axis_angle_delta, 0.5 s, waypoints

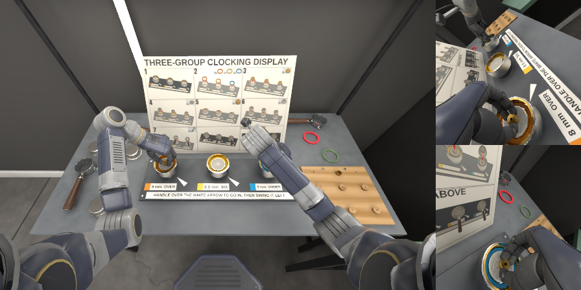R 471 -201 66, 0 1 -100, 40 -92 -1, 11, tips 13 33 124, 24 59 125, 6 58 125, -10 43 56, -22 42 51. L 474 199 65, 0 0 -100, -3 100 0, 11, tips 14 -33 124, 25 -59 126, 6 -58 125, -10 -43 56, -22 -42 51. Base. Head 0 53. Camera 108 -1 658, 60 0 -80, 0 -100 0

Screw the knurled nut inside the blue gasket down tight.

right position: 0.2 0.0 0.1; rotation: 0.00 0.02 1.00 21.8; gripper: 2.2; thumb: 0.0 -0.6 0.0; index: 0.0 0.6 0.0; middle: 0.0 0.8 0.0; ring: 0.0 0.0 0.1; little: 0.1 -0.1 0.1
left position: -0.2 0.1 0.0; rotation: 0.01 0.02 1.00 20.4; gripper: 2.1; thumb: 0.0 0.6 0.0; index: 0.1 -0.7 0.0; middle: 0.0 -0.7 0.0; ring: 0.0 0.1 0.2; little: 0.1 0.1 0.1
base: 0.0 0.0 0.0
